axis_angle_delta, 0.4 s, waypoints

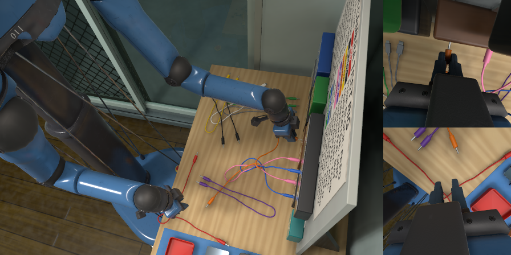R 320 -167 96, 18 23 -95, 78 -63 0, 20. L 632 156 102, 34 0 -94, 1 -100 0, 11. Base. Camera 599 -380 1156, -27 41 -87, 95 28 -16

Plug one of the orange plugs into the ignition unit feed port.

left position: 1.0 0.0 0.0; gripper: 0.0
base: 0.0 0.0 0.0
